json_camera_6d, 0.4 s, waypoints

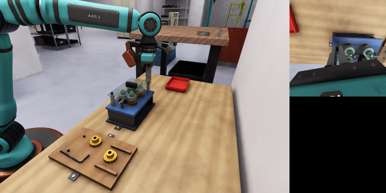R 17 -80 682, 0 87 49, -16 49 -86, 9. Camera 412, 0 -87 -49
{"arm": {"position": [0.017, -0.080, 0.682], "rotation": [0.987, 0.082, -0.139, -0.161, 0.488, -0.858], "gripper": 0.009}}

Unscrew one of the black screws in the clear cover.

{"arm": {"position": [0.017, -0.079, 0.683], "rotation": [0.981, 0.101, -0.166, -0.194, 0.483, -0.854], "gripper": 0.019}}
